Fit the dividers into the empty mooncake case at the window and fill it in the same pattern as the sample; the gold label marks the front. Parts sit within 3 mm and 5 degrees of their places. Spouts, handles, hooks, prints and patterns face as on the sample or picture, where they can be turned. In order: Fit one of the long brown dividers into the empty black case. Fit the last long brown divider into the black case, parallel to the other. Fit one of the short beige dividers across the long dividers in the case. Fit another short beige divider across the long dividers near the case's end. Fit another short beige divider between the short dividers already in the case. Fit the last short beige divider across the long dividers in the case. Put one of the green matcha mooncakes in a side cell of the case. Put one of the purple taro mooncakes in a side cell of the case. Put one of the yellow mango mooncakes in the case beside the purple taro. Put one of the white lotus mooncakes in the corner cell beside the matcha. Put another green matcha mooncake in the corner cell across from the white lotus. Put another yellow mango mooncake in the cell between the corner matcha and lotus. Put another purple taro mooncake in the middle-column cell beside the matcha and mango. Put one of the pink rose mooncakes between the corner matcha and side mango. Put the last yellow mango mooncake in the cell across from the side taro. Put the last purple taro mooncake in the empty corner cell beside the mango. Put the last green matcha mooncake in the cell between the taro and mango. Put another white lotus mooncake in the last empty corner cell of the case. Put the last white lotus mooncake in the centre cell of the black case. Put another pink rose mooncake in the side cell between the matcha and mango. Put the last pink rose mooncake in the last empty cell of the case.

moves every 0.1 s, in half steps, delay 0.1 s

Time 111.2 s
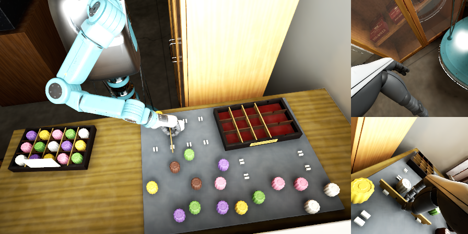C554 R484698372505600500599495512001t515538625i522554626m504554626e390646389 L389787565468594490411466471096t515512623i521394624m504394625e364665556

R500490500i499496498m500496498
R502478501
R503456500t500507498
R510440500
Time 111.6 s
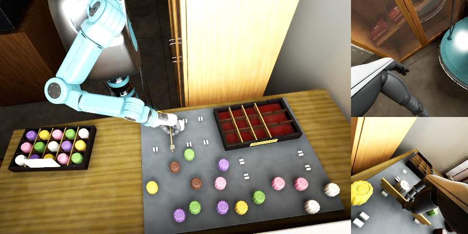C554 R484693372505600500599495512000t515540625i521555626m504554625e389645387 L389787565468594490411466471096t515512623i521394624m504394625e364665556

R546446505
R586462510
R607478511
R610490511
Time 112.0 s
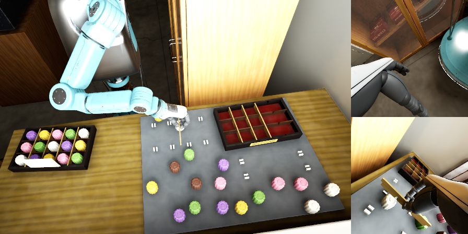C554 R499684374505600501599495512000t515539625i521555626m504554625e403647377 L389787565467594490411466471096t515512623i521394624m504394625e364665556

R612496512
R612500512501498498500
R612500512
R610500513
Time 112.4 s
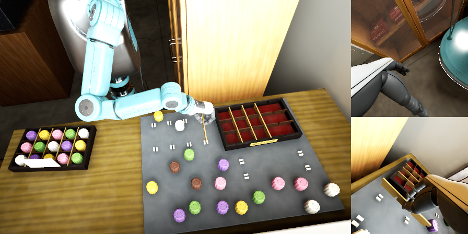C554 R523684376505600501599495513000t515539625i521555626m504554625e426649368 L389787565467594490411466471096t515512623i521394624m504394625e364665556

R610500513e611498489
R612500515e611492496
R613500513498498499500e610486503
R612500512
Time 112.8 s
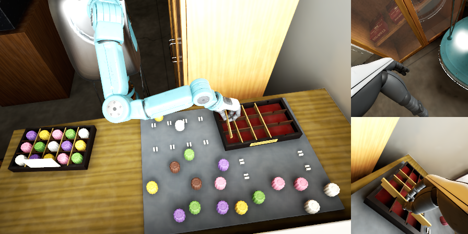C554 R547684379505600501599495513000t515539625i521555626m504554625e450647367 L389787565468594490411466471096t515512623i521394624m504394625e364665556

R610500513
R610500513501498498500
R613502513
R612504515
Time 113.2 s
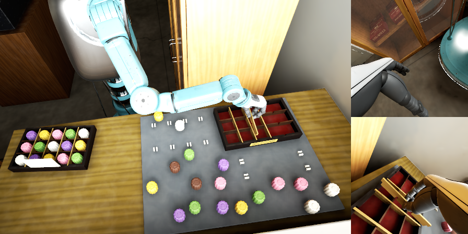C554 R571684381504600501599496514000t515539625i521555626m504554625e474643374 L389787565467594490411466471096t515512623i521394624m504394625e364665556

R605506517
R594510516
R572516514
R548520513
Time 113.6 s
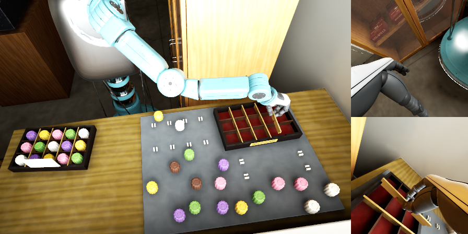C554 R590685383504600501599495514000t515539625i521555626m504554625e494636389 L389787565467594490411466471096t515512623i521394624m504394625e364665556

R523516510
R508506506498498499500
hold
R502500501
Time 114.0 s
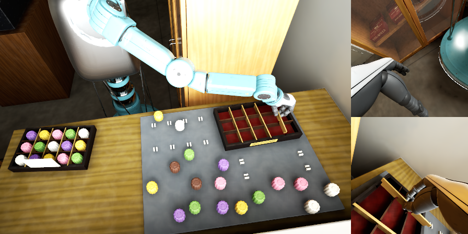C554 R593687384505600501599495515000t515539625i521555626m504554625e498634392 L389787565468594490411466471096t515512623i521394624m504394625e364665556

hold
hold
R497504500500492497500
R497508500498486496500
R497514498495490496500
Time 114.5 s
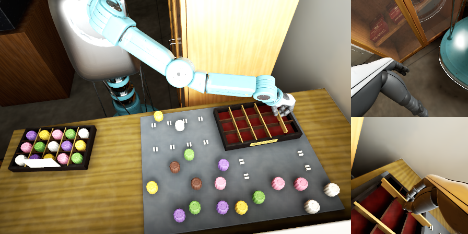C554 R593688384506600500598494519000t515539625i521555626m504554625e498634392 L389787565468594490411466471096t515512623i521394624m504394625e364665556

R500516500494496498500
R499518502
R499516502
R499512502
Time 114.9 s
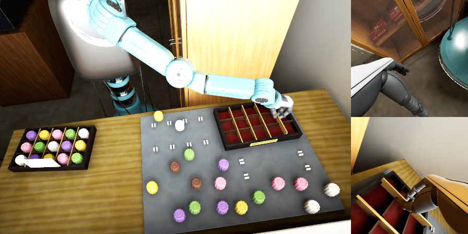C554 R593691384507600498597493522000t515539625i521555626m504554625e497635393 L389787565468594490411466471096t515512623i521394624m504394625e364665556

R500506503
R500508503503500502500
R500514500506500502500
R500514500
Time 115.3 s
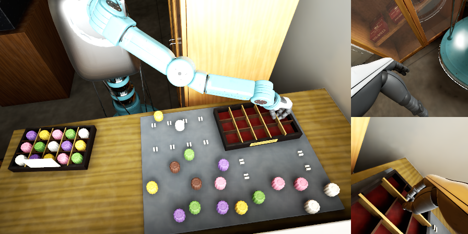C554 R593694384507600500597494522000t515539625i521555626m504554625e499633395 L389787565468594490411466471096t515512623i521394624m504394625e364665556

R500512500
hold
hold
hold
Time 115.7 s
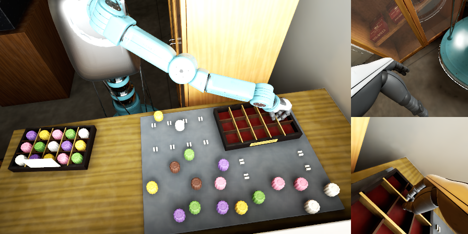C554 R593695384507600500597493522000t515539625i521555626m504554625e500633396 L389787565468594490411466471096t515512623i521394624m504394625e364665556

R500500500t500503499i500498499m500499499
Rt499500500i500501500m500499500
Rt500499500m500501500
Rt500498500i500502500m500502500
Rt500498500i500502500m500503500
R500498500t500497500i500503500m500503500
R500488500t500492500i500508500m500508500
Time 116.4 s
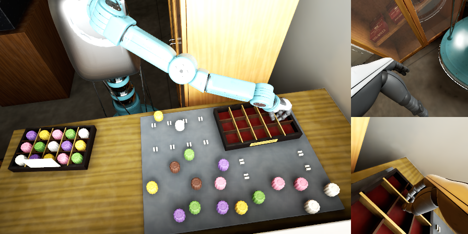C554 R593695384507600500597493522006t515536625i521558626m504557625e500633395 L389787565468594490411466471096t515512623i521394624m504394625e364665556

R500476497t500488500i500512500m500512500
R496462495500502500500t500484500i500516500m500516500
R493452492500504500500t501486500i500513500m500514500
R479458481502506501500
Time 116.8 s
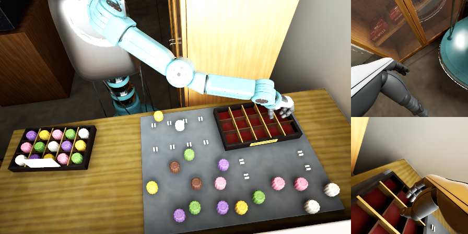C554 R592687383507600500598494520038t515521625i521574626m504574625e496635391 L389787565468594490411466471096t515512623i521394624m504394625e364665556

R470470470502506501500
R470484470500504500500
R477494477500504500500
R487500488
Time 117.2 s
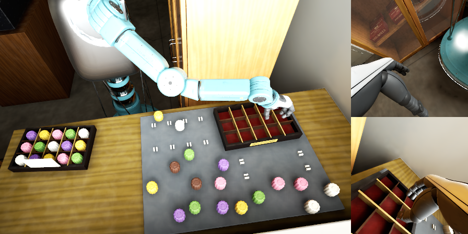C554 R586683377506600500598494517046t515517625i521577626m504577625e489637384 L389787565468594490411466471096t515512623i521394624m504394625e364665556

hold
hold
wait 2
Rt500497500i500504501m501496498
Rt500488501i498514501m501480487
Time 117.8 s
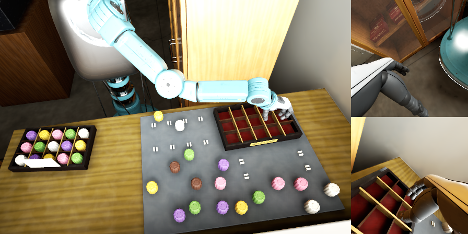C554 R586683377506600500598494516046t515516625i521578626m504576625e489637383 L389787565468594490411466471096t515512623i521394624m504394625e364665556

Rt500479500i496522500m501472471
Rt500476498i495522497m502473458
Rt500483497i496514497m501487465
Rm501496481
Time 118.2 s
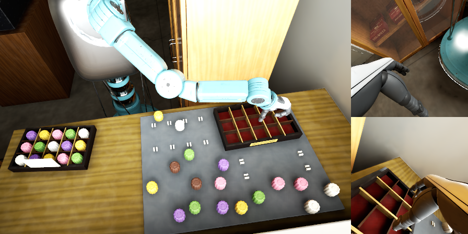C554 R586683377506600500598494516067t515491624i516602625m506544582e489637383 L389787565468594490411466471096t515512623i521394624m504394625e364665556

Rm501499492
hold
Rm500500498
R494500495t500510501i500494501
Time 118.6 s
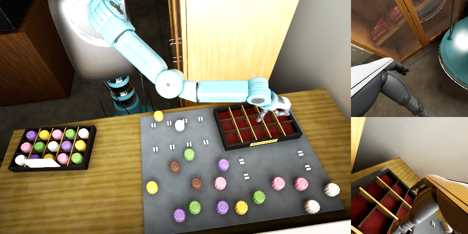C554 R586683377506600500598494516071t515488623i515604624m506543574e489638383 L389787565468594490411466471096t515512623i521394624m504394625e364665556

R482500484500504500500t500515501i500488501
R469500469502508501500t500515501i500488501
R452500451502510501500t500513500i500493499
R437502437500514500500t500513500i500492499
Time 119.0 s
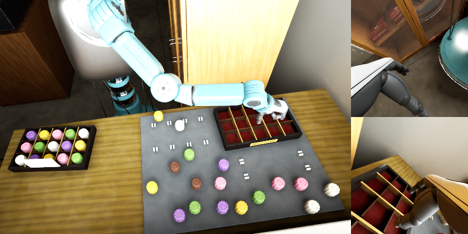C554 R579683371506600501599494512047t515505624i515590626m506544574e482639377 L389787565468594490411466471096t515512623i521394624m504394625e364665556

R426502426499516502500t500507500i500491499
R421500422500518503500t500505500i500489500
R419500421500518503500t500503500i500495500
R419502421500518503500t500503500i500496500
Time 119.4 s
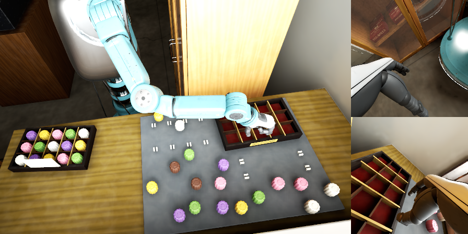C554 R563683354505600500600495499033t515513624i515579625m506544574e466639366 L389787565468594490411466471096t515512623i521394624m504394625e364665556

R419502418500518503500t500498500i500499500
R419502418500518503500t500502500i500495500m500500499
R418504420500516503500t500501500i500499500m500500501
R418504420500518503500t500503500i500498500m500499500
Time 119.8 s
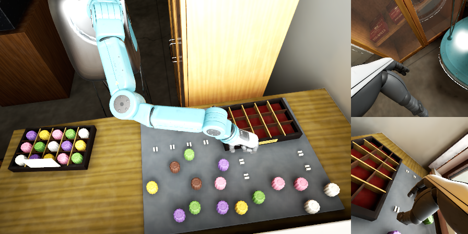C554 R547684339504600500599496487031t515514624i515576625m506544574e455639362 L389787565468594490411466471096t515512623i521394624m504394625e364665556

R419502418500518503500i500502500m500500501
R419502418499518504500
R418502420499518504500
R419504421500518503500
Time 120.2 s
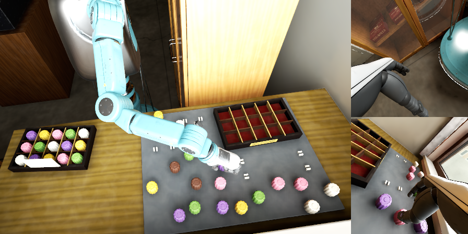C554 R527684320502600500596498473029t516516624i515577625m506544575e441640361 L389787565468594490411466471096t515512623i521394624m504394625e364665556

R419504421500518503500
R422506424499518502500
R429512428499516502500
R442520441500514503500
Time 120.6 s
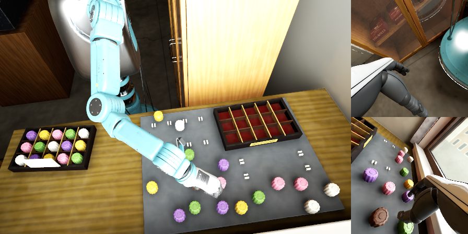C554 R511686303501600500592499461029t516516624i515577625m506544575e436639360 L389787565468594490411466471096t515512623i521394624m504394625e364665556

R460524460500510503500
R477522477499506502500
hold
hold
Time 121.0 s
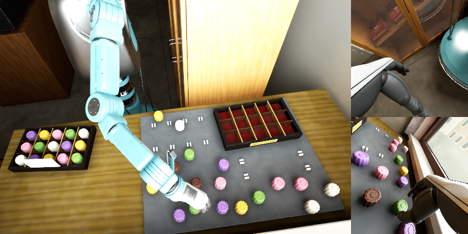C554 R505690298500600500590500456029t516516624i515577625m506544575e436639360 L389787565468594490411466471096t515512623i521394624m504394625e364665556

R500500500
hold
R500506500
R500520500
R500528500
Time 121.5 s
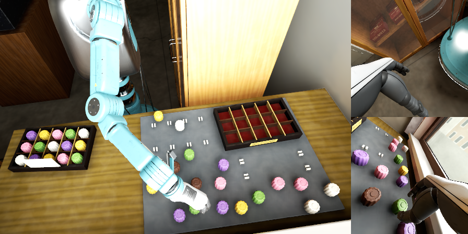C554 R505690298500600500590500456029t516516624i515577625m506544575e436639360 L389787565468594490411466471096t515512623i521394624m504394625e364665556

R502524501
R502514501
R500506500
hold
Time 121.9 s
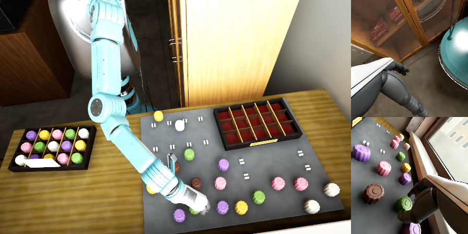C554 R505695298500600500590500456029t516516624i515577625m506544575e437640361 L389787565468594490411466471096t515512623i521394624m504394625e364665556

hold
R500502500t500502500i500498500
Rt500505500i500495500
hold
Rt500504500i500495500
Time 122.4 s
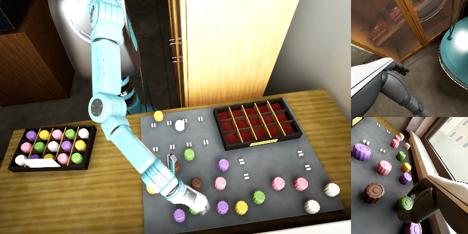C554 R505695298500600500590500456025t516519624i515574625m506544575e437640361 L389787565468594490411466471096t515512623i521394624m504394625e364665556

Rt500504500i500495500
Ri500495500
Rt500502499i500498499m500500499
Rt500505499i500496499m500500497
R500496500
R500486500t500506499i500495499m500500497
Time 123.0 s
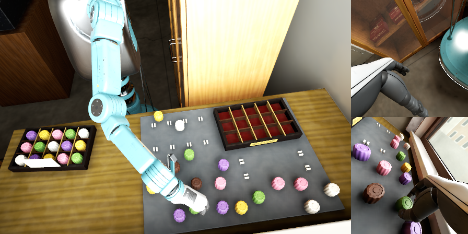C554 R505695298500600500590500456021t516522624i515571625m506544573e437640361 L389787565468594490411466471096t515512623i521394624m504394625e364665556

R500468500m500500497
R503450502m500500497
R519442522500504500500m500500497
R537442543500506500500
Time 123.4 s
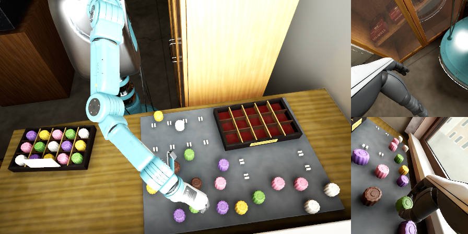C554 R505689298500600500590500456020t515522624i515571625m506544569e436639360 L389787565468594490411466471096t515512623i521394624m504394625e364665556

R552460564500506500500
R562478574500504500500m500500498
R565492580501506498500
R565498580501506498500
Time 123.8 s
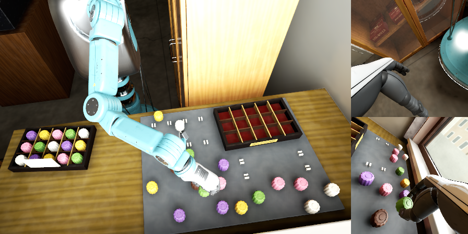C554 R515680310500600499588500453019t515523624i515571625m506544567e434639360 L389787565468594490411466471096t515512623i521394624m504394625e364665556

R565500580500506500500
R566500578500506500500
R566500578503506500500
R565500580503504500500
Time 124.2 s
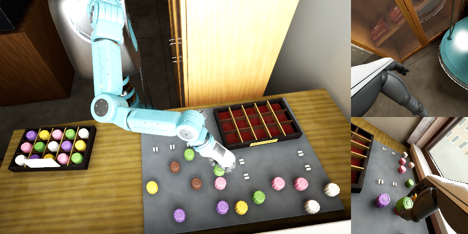C554 R531680329500600499585500448019t515523624i515571625m506544566e442642362 L389787565467594490411466471096t515512623i521394624m504394625e364665556

R565498580500504500500e547492501
R565498580500506500500
R566500578501506498500
R565502577501506498500
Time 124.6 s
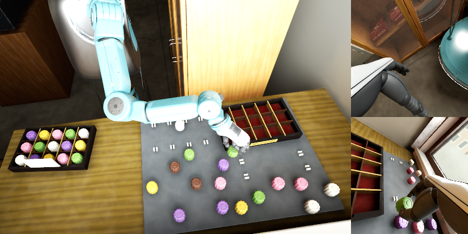C554 R545680346500600500583500445019t515523624i515571625m506544566e454640363 L389787565468594490411466471096t515512623i521394624m504394625e364665556

R560504573500506500500
R553506565500504500500
R541512549501502498500
R527516533501502498500
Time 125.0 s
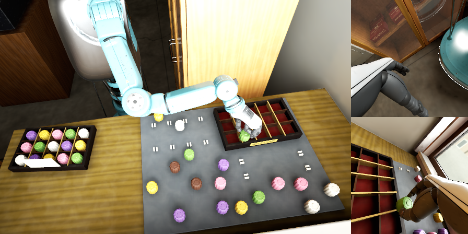C554 R557681361500600500581500441019t515523624i515571625m506544566e466642368 L389787565467594490411466471096t515512623i521394624m504394625e364665556

R514510518t499503500
Ri501496500m500500501
hold
Rm500500502
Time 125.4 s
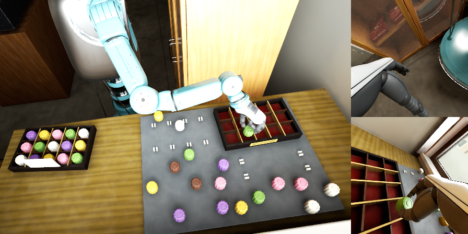C554 R560683364500600500581500441020t515522624i515570625m506544566e468643370 L389787565468594490411466471096t515512623i521394624m504394625e364665556

R500504500i500497499
R500516503496494502500
R501530506491490506500
R501536506492492504500
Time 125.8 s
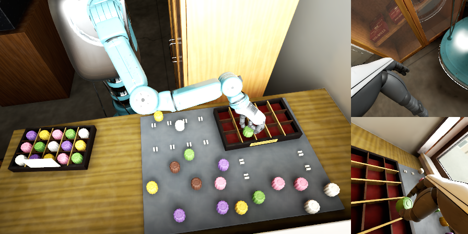C554 R560684364500600499582500442020t514522624i515570625m506544568e467643370 L389787565468594490411466471096t515512623i521394624m504394625e364665556

R500536503
R500526500
R500516500
R500508500
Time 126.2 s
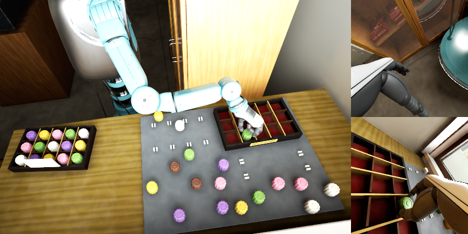C554 R560691365498600495584499445020t514522624i515571625m506544568e468645372 L389787565468594490411466471096t515512623i521394624m504394625e364665556

Rt501503499
hold
hold
Rt500502500i500498500
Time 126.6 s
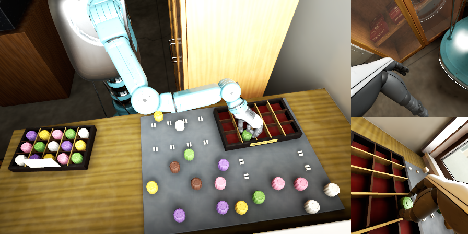C554 R560692365498600495584499445020t515522624i515570625m506544568e468645372 L389787565468594490411466471096t515512623i521394624m504394625e364665556

R500498500t499500500i500501500
Rt500499500
Rt500498500i500502500
Rt500498500i500502500
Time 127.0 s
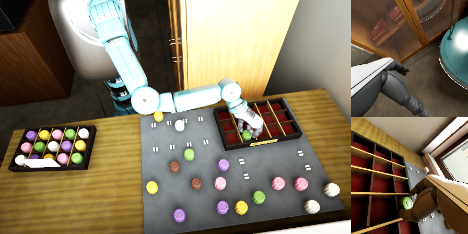C554 R560692365498600495584499445022t515521624i515572625m506544568e468645372 L389787565468594490411466471096t515512623i521394624m504394625e364665556

R500498500t500497500i500503500
R500488500t500497500
R498476499t500497500i500502500
R492468491m500500502
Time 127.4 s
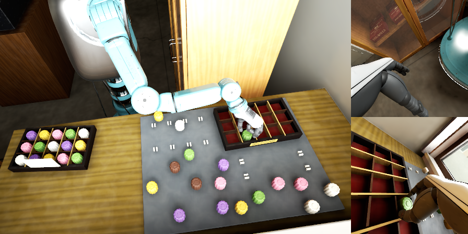C554 R560690365498600496584499445026t514518624i515575625m506544568e468644371 L389787565468594490411466471096t515512623i521394624m504394625e364665556

R480468480500502500500m500500504
R460478457500506500500t501500500m500500504
R440490434503508500500m500500504
R428498423503508500500
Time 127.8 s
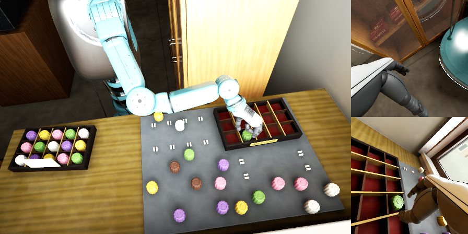C554 R556685360498600495582499443027t515517624i515575625m506544572e463642367 L389787565468594489411466471096t515512623i521394624m504394625e364665556

R424498418500508500500
R423500416500510500500i500501500
R423500416501510498500
R423500416500510500500
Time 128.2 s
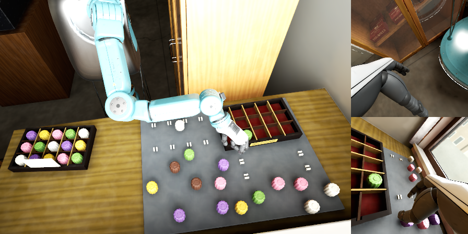C554 R538684341499600497578499438027t515517624i515576625m506544574e444642362 L389787565468594490411466471096t515512623i521394624m504394625e364665556

R423500416502510501500
R423502416502510501500
R423502416500510500500e451494498
R423500416500510500500
